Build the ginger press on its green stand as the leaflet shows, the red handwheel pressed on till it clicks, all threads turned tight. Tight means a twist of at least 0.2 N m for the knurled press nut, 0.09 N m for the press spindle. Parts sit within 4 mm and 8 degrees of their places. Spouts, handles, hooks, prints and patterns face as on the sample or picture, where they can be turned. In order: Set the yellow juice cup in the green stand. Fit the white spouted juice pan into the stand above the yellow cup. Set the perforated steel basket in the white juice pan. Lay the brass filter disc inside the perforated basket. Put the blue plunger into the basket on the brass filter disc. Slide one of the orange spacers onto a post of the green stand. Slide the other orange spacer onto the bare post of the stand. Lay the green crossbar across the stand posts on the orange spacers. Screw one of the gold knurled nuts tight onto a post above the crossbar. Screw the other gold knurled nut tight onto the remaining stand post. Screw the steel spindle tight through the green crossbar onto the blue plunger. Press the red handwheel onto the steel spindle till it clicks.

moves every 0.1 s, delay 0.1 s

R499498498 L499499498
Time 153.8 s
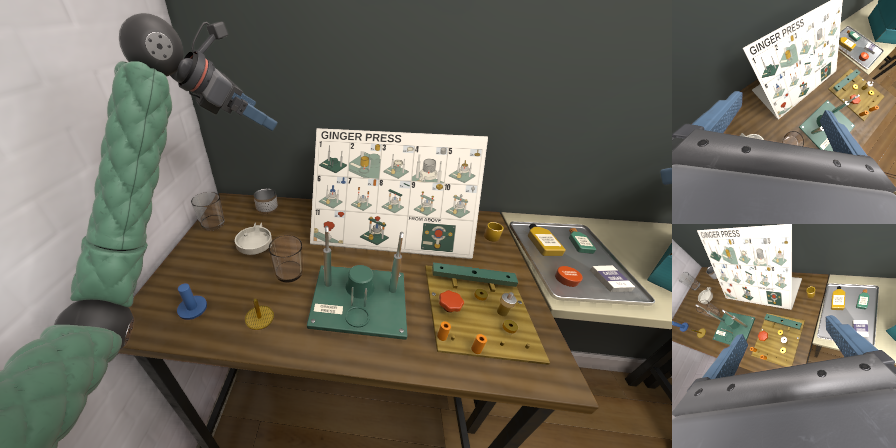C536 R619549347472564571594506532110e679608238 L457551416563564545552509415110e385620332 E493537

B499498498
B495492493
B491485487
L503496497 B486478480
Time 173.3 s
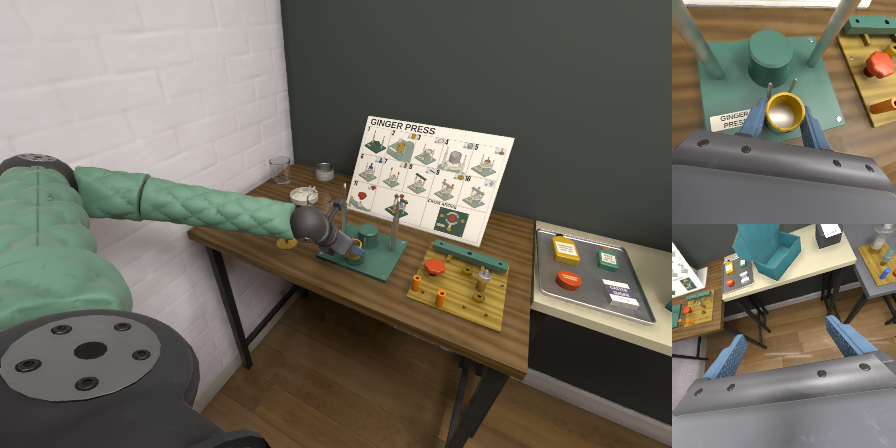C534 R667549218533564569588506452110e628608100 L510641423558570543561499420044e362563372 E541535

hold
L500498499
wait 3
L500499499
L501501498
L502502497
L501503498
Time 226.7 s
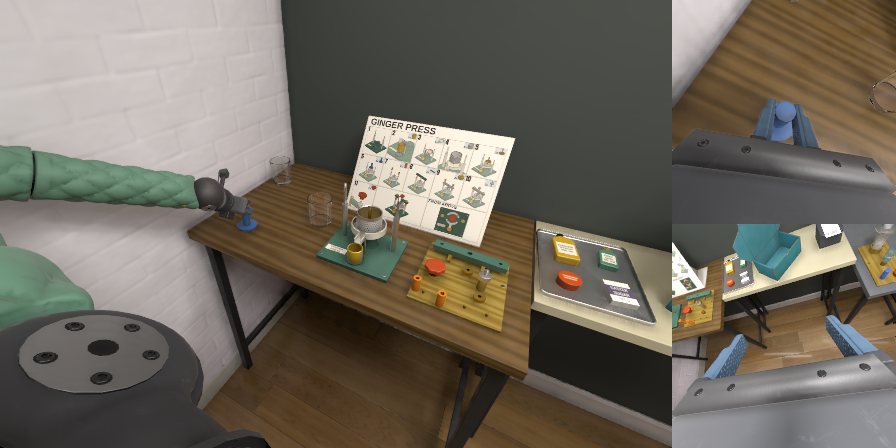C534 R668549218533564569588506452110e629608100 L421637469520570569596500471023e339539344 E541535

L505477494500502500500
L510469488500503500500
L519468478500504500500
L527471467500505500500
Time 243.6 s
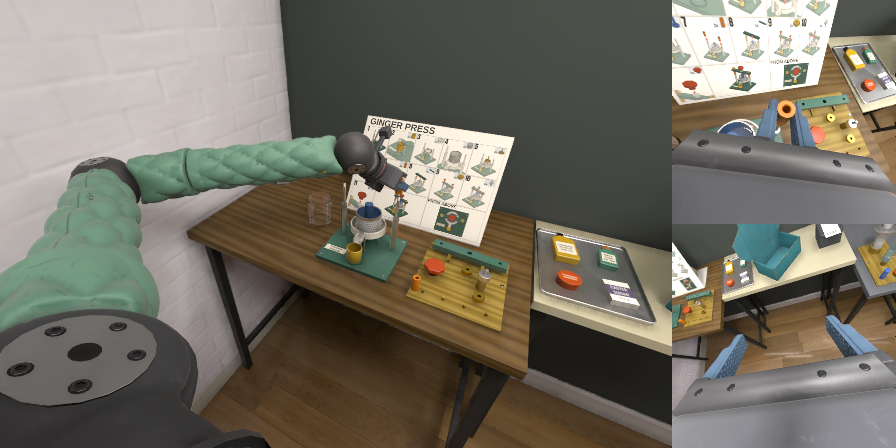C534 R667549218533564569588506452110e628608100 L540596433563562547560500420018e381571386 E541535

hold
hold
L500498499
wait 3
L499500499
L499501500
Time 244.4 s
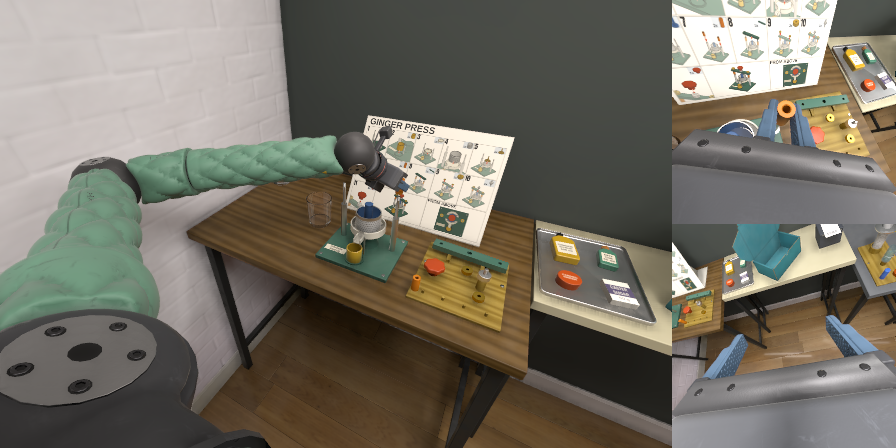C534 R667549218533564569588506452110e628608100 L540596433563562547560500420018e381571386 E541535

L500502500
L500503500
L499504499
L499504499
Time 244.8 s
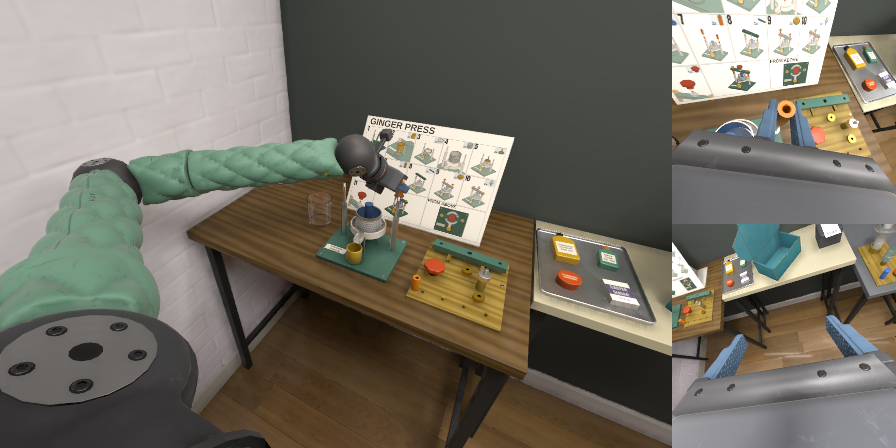C534 R667549218533564569588506452110e628608100 L540598433563562547560500420018e382571386 E541535

L499504499
L499505500
L499505500
L499504499
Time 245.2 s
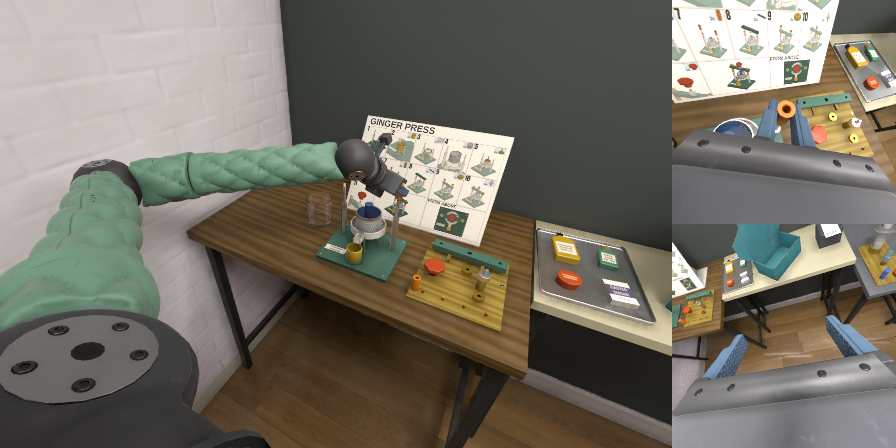C534 R667549218533564569588506452110e628608100 L540601433563562547560500420018e382572386 E541535

L499504499
L498504499
L498504500
L499504500
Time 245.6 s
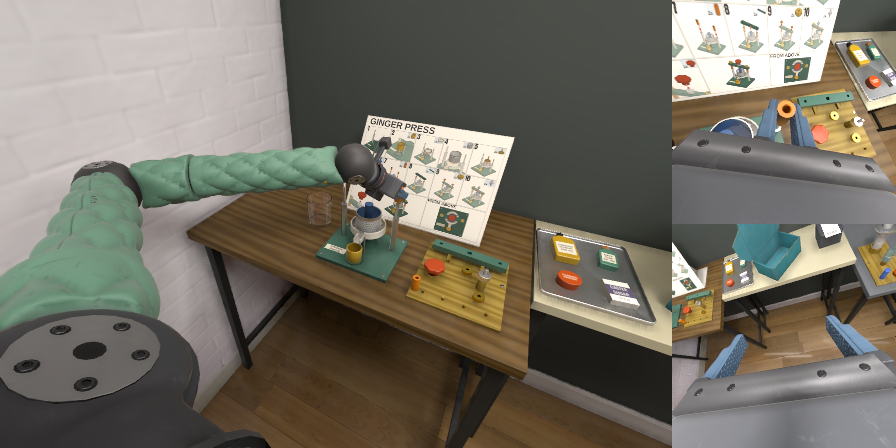C534 R667549218533564569588506452110e628608100 L540603433563562547560500420018e381573385 E541535

L499505499
L499505499
L499504499
L499504499
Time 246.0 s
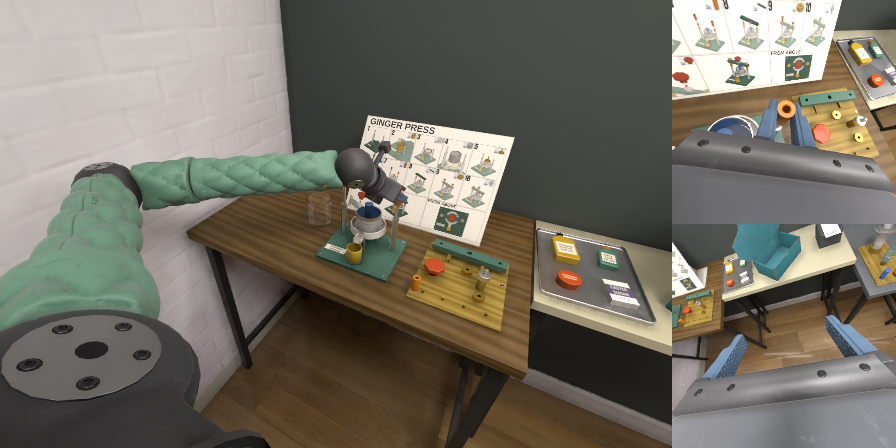C534 R667549218533564569588506452110e628608100 L540605433563562547560500420018e381573385 E541535

L499505499
L499505500
L499504500
L499504500
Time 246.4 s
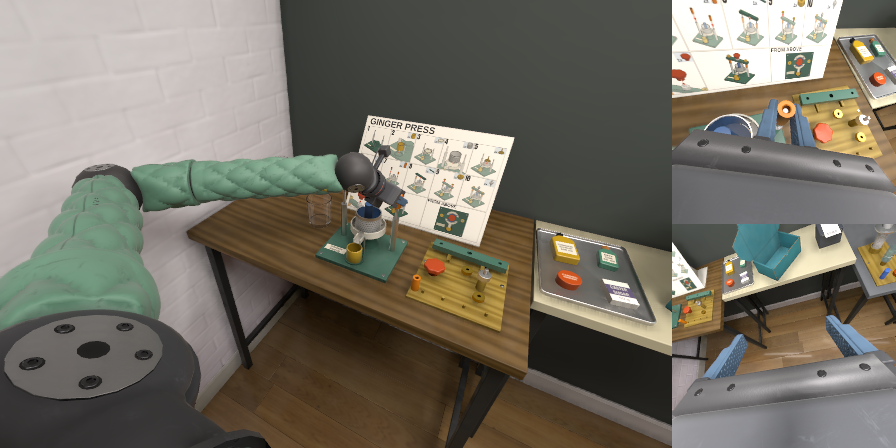C534 R667549218533564569588506452110e628608100 L540608433563562547560500420018e381574385 E541535

L499504499
L499504499
L499504499
L499505499
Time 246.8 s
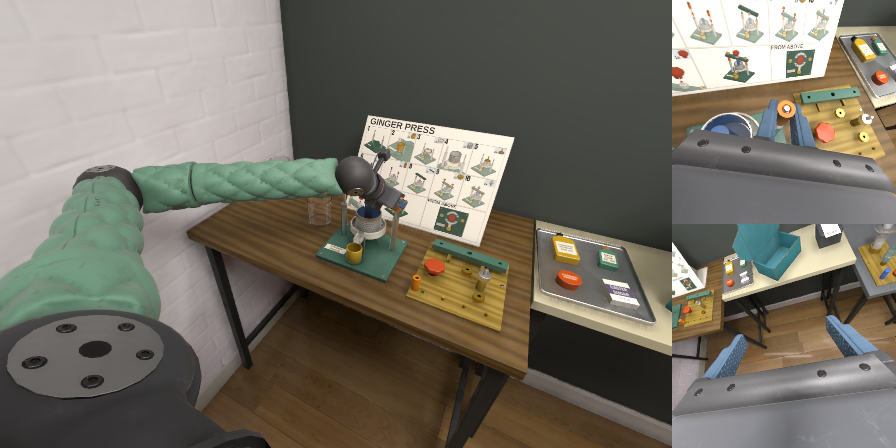C534 R667549218533564569588506452110e628608100 L540610433563562547560500420018e381575385 E541535

L499505499
L499504500
L499504500e504500502
L499504499
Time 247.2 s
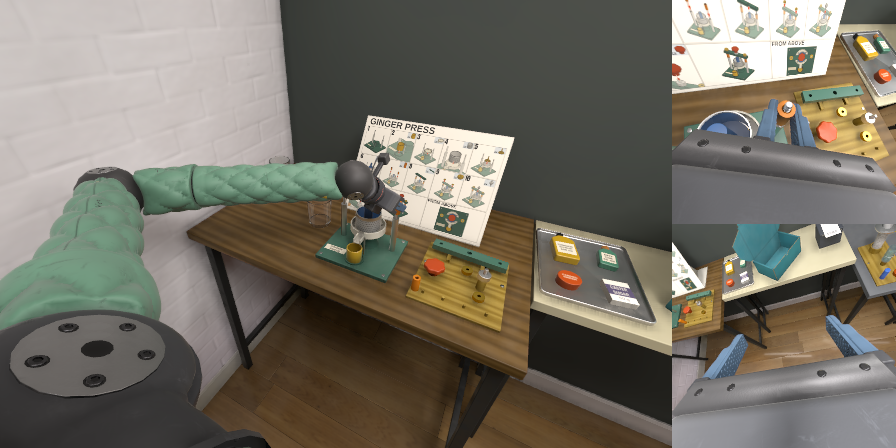C534 R667549218533564569588506452110e628608100 L540613433563562547560500420018e381575385 E541535

L499503499
L499505499
L499505500
L499504500
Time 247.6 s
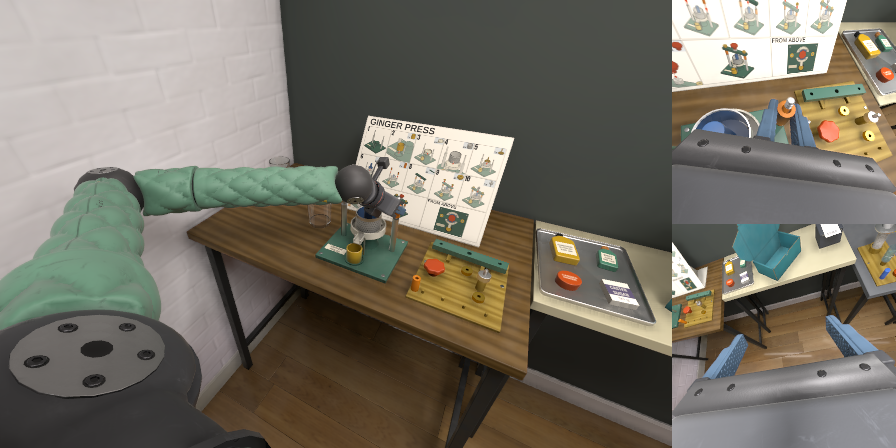C534 R667549218533564569588506452110e628608100 L540616433563562547560500420018e382576385 E541535

L499503499
L499502499
hold
hold
L499500499500500500522
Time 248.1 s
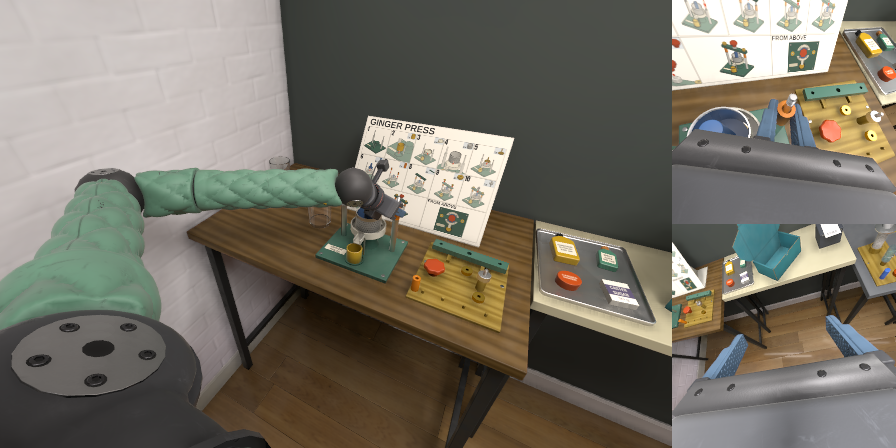C534 R667549218533564569588506452110e628608100 L540617433563562547560500420018e382576385 E541535

hold
hold
hold
hold
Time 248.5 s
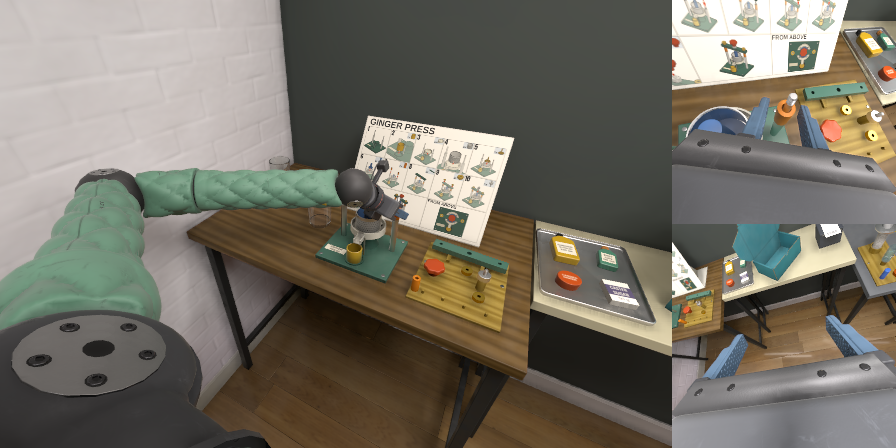C534 R667549218533564569588506452110e628608100 L540617433563562547560500420040e382576385 E541535

hold
L496492497
L493484495
L491477494
L490475493
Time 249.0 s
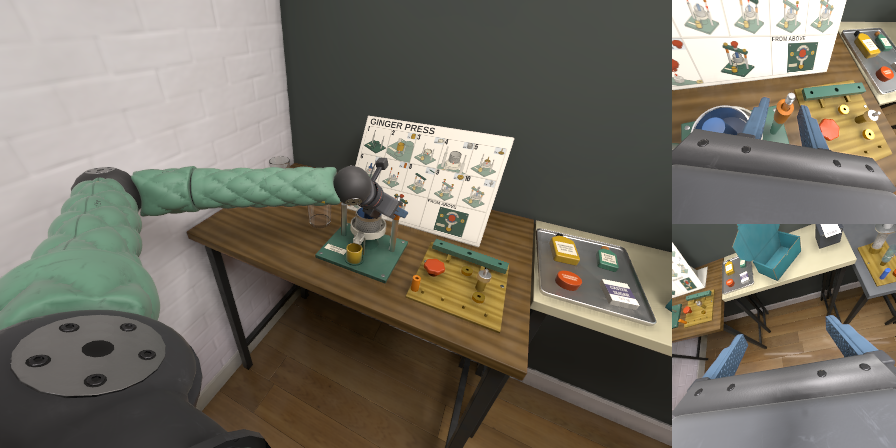C534 R667549218533564569588506452110e628608100 L539613432563562547560500420040e379574384 E541535

L492480494
L495488496500502500500
L495487494500507500500
L495484489500511500500
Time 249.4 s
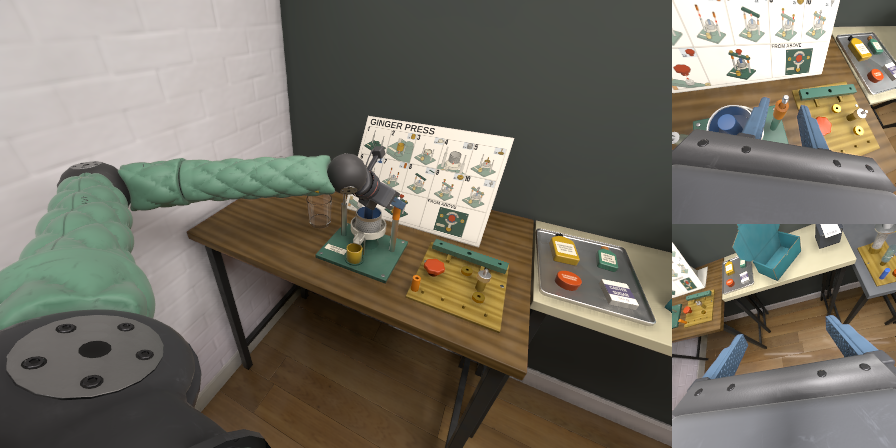C534 R667549218533564569588506452110e628608100 L536606430564562546558500419040e376570382 E541535

L498495479500515500500
L502511471500518500500
L506524466500519500500
L508530465500519500500
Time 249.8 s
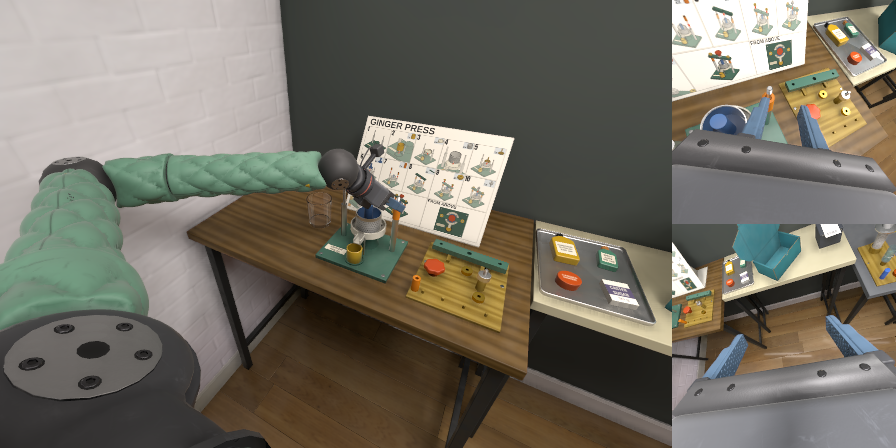C534 R667549218533564569588506452110e628608100 L536607420573562530538501407040e372569380 E541535

L509534464499520500500
L509534464499520500500
L509533464500519500500e510509506
L508533466500519500500
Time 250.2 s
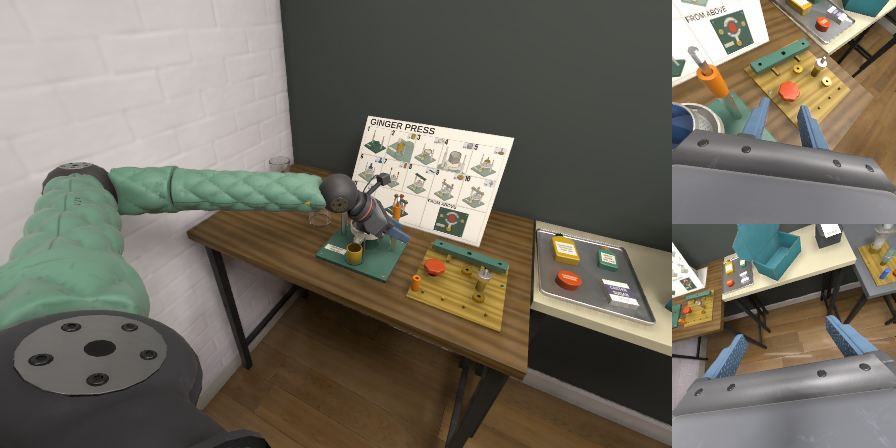C534 R667549218533564569588506452110e628608100 L540621405578562508510500400040e374572381 E541535

L508528473500517500500
L508525481500514500500
L506519488500510500500
L504512494500507500500
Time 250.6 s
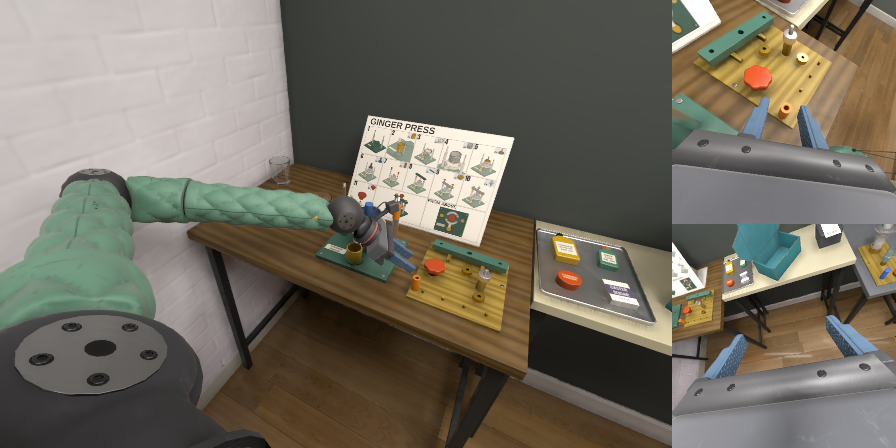C534 R667549218533564569588506452110e628608100 L544634395578562490487500401040e379577383 E541535

L503506496500504500500
L501504498500502500500
hold
hold
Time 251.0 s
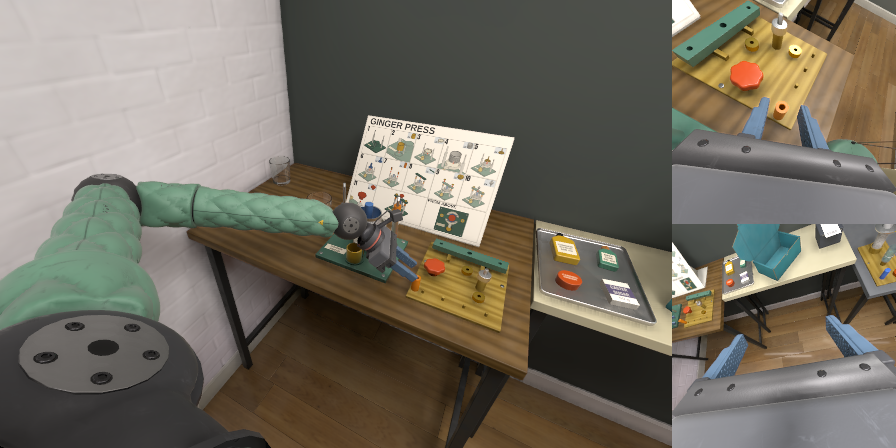C534 R667549218533564569588506452110e628608100 L545637393577562486482500402040e380579384 E541535

hold
L502505499
L505511499
L508516499500501500500
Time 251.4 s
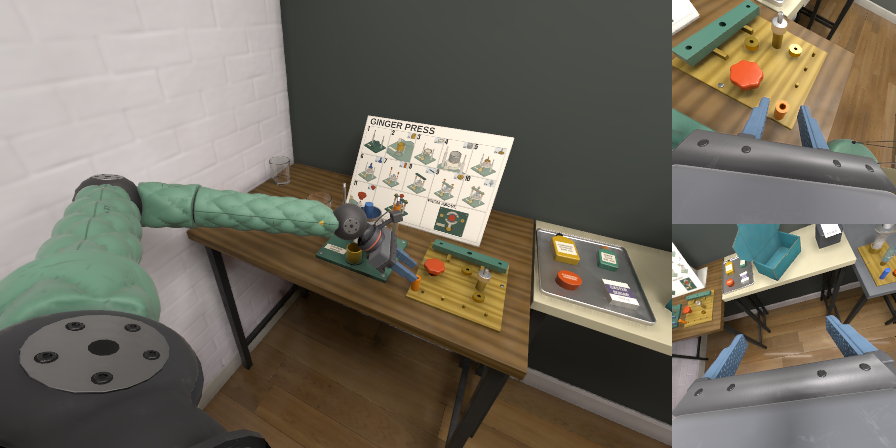C534 R667549218533564569588506452110e628608100 L546638393577562486482500402040e382580384 E541535

L509518498
L507516498
L504510499
L501505499
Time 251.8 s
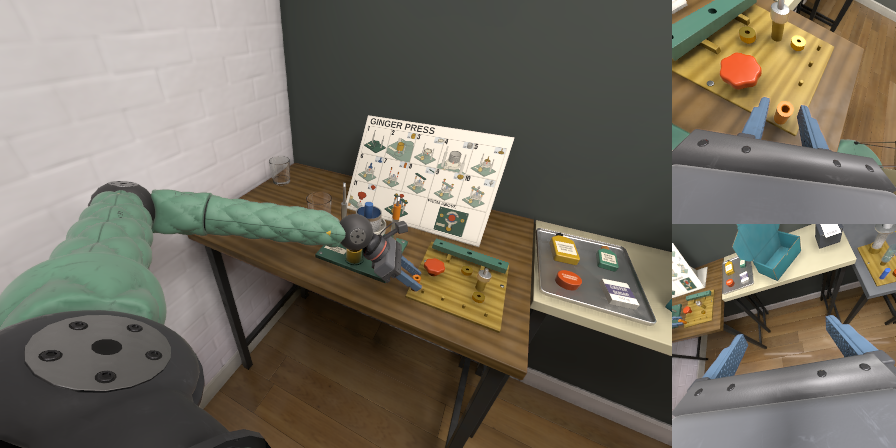C534 R667549218533564569588506452110e628608100 L550646393577562485481500402040e385584385 E541535

L500502499
L500501499
hold
hold
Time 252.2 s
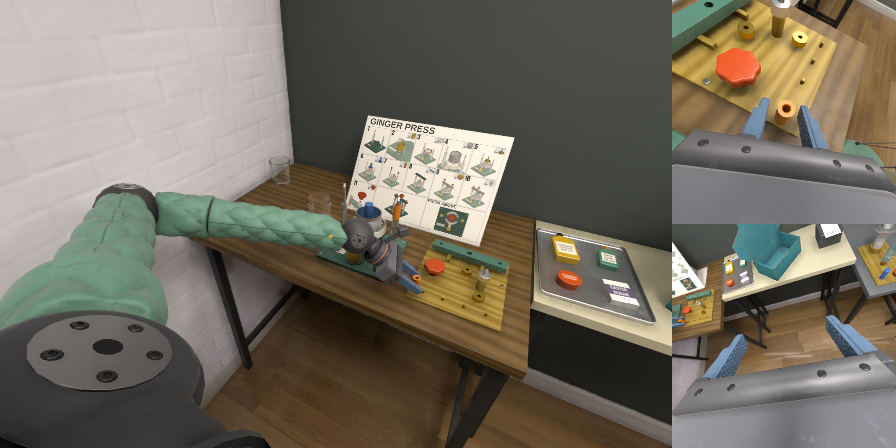C534 R667549218533564569588506452110e628608100 L550647393577562485481500402040e386585386 E541535

hold
L499498500500500500473
hold
hold
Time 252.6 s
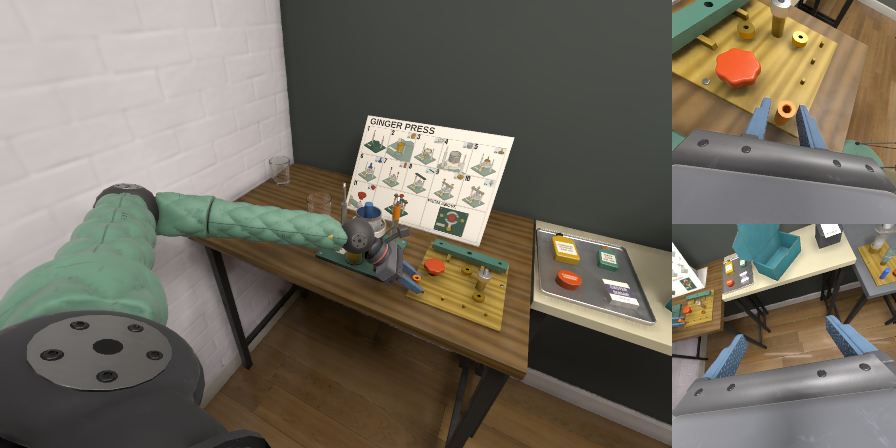C534 R667549218533564569588506452110e628608100 L550647393577562485481500402019e386585386 E541535

hold
hold
L499499499500500500494
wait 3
L499493500
L499487500
L499486500
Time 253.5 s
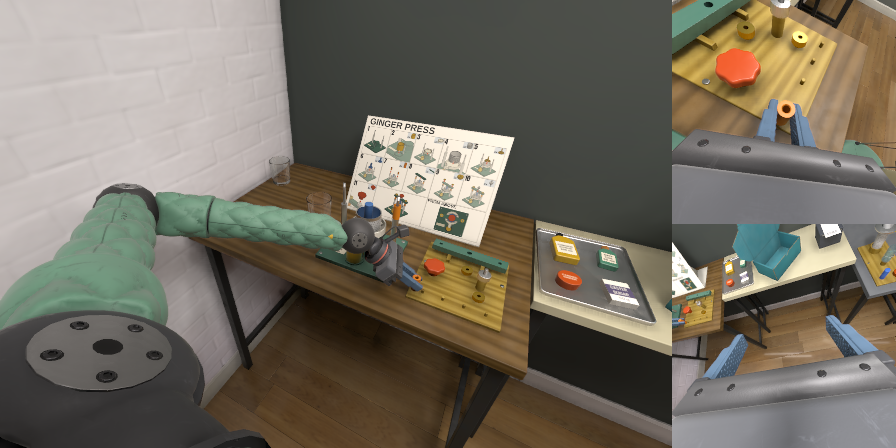C534 R667549218533564569588506452110e628608100 L550646393577562485481500402018e386584386 E541535

L499488499500498500500
L499483501500495500500
L497475505500492500500
L489469515500489500500
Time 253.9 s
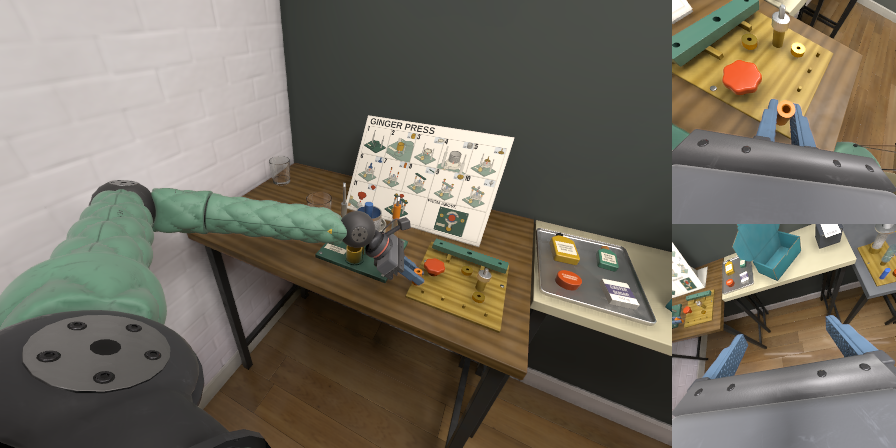C534 R667549218533564569588506452110e628608100 L550639393577562489486500401018e384581385 E541535

L480467525500485500500
L474467533500484499500e479477491
L472469536500484499500
L471471538500484500500
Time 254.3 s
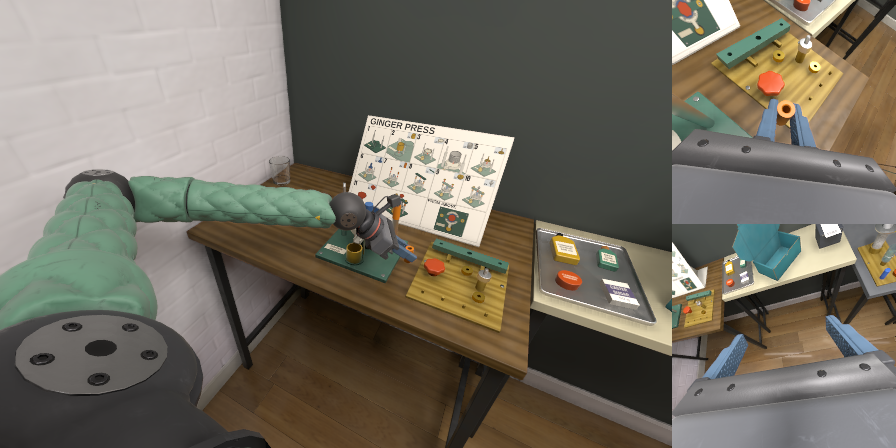C534 R667549218533564569588506452110e628608100 L542626405578562505507500400018e374572381 E541535

L471472538500484500500
L471473537500484500500
L470472537500484500500
L470471536501484500500
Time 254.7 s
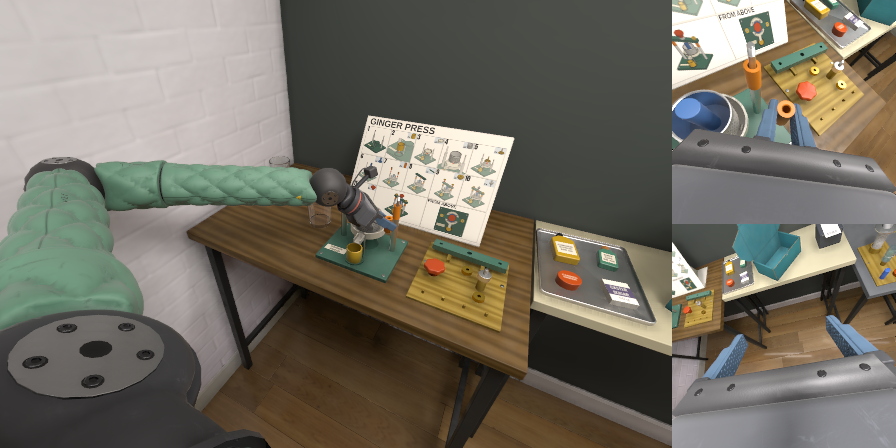C534 R667549218533564569588506452110e628608100 L530614421575562524531499405018e367565376 E541535

L470471537501483500500
L470471537500483500500
L471472536500484500500
L470471537500484500500
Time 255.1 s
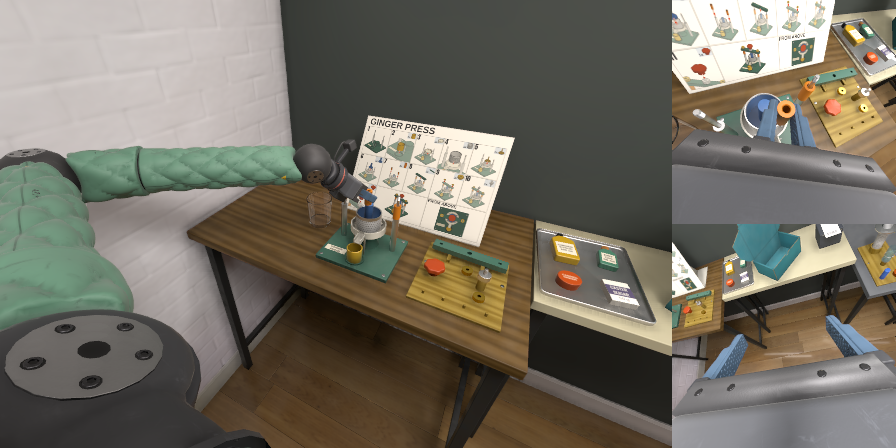C534 R667549218533564569588506452110e628608100 L517602438567562541553499415018e362560372 E541535

L471473534500484500500
L476482527501486500500
L482493519501489500500
L489500511500492500500
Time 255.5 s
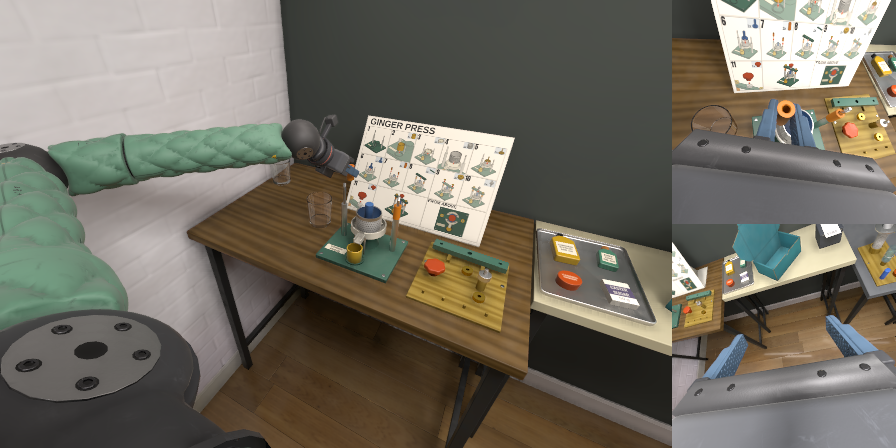C534 R667549218533564569588506452110e628608100 L506593451556562555570500429018e360558370 E541535

L495505504500495500500
L499506501500497501500
L500504499500498500500
L500501499500499500500
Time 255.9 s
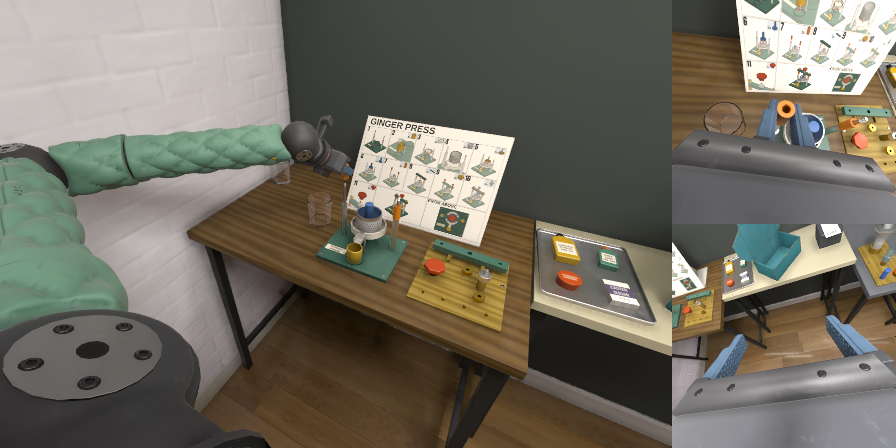C534 R667549218533564569588506452110e628608100 L504595454552562559575500434018e360558371 E541535

hold
hold
hold
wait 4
L500499498
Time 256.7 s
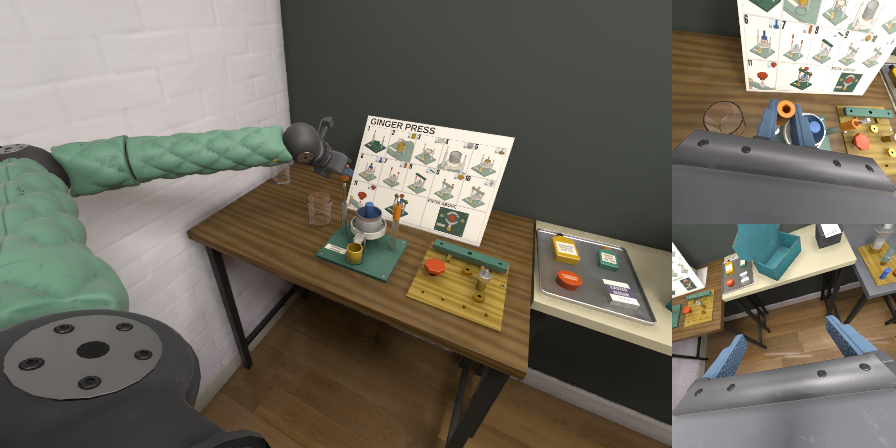C534 R667549218533564569588506452110e628608100 L504596454551562559575500434018e360559371 E541535

L500500497
L499502497
L499503498501500500500
L499504499
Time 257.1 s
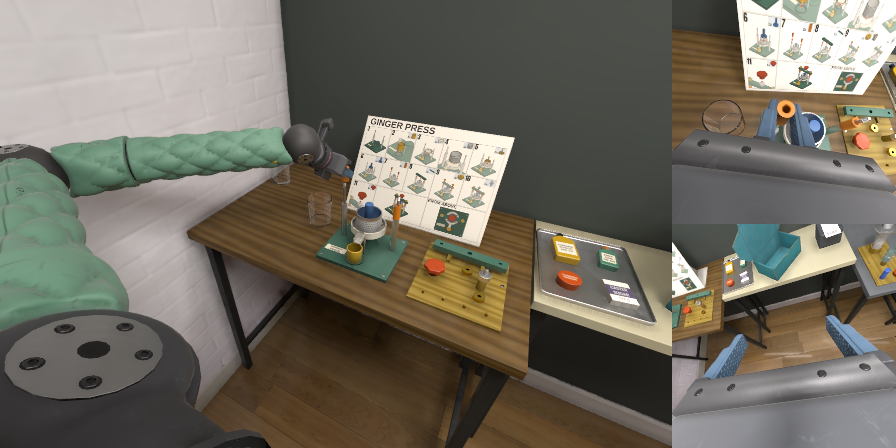C534 R667549218533564569588506452110e628608100 L504597453551562559575500434018e360559371 E541535

L499504499
L499504499
L500504499
L500505499
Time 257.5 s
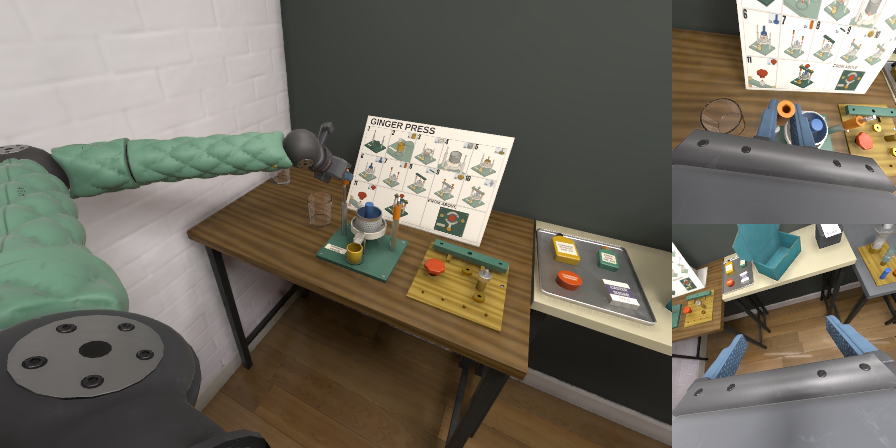C534 R667549218533564569588506452110e628608100 L504599453551562559575500434018e360559371 E541535

L500505499
L500505499
L499504499
L499504499
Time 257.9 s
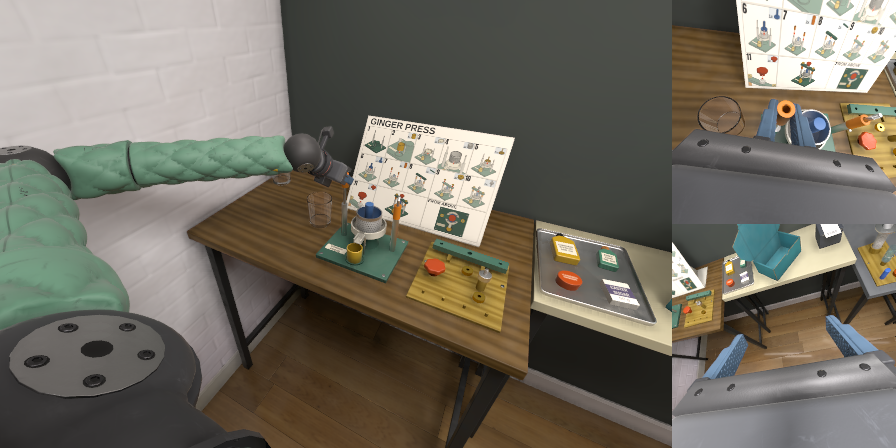C534 R667549218533564569588506452110e628608100 L504602453551562559575500434018e360559371 E541535

L500504499
L500504499
L500504499
L500504499
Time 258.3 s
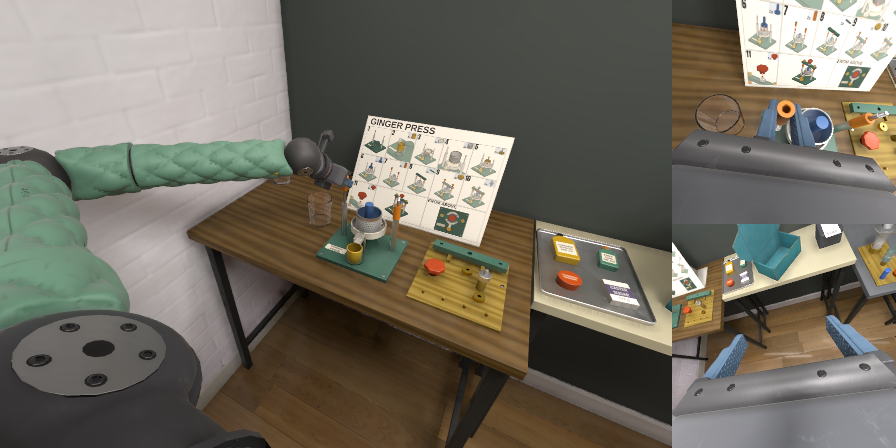C534 R667549218533564569588506452110e628608100 L504605453551562559575500434018e361560371 E541535

L500504499
L500504499
L500504499
L500505499
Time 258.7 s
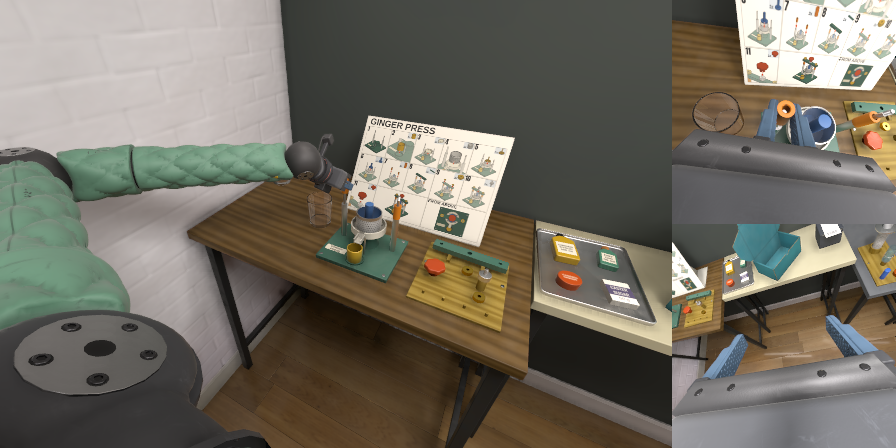C534 R667549218533564569588506452110e628608100 L504607453551562559575500434018e361560371 E541535

L500505499
L500504499
L500504499
L500504499
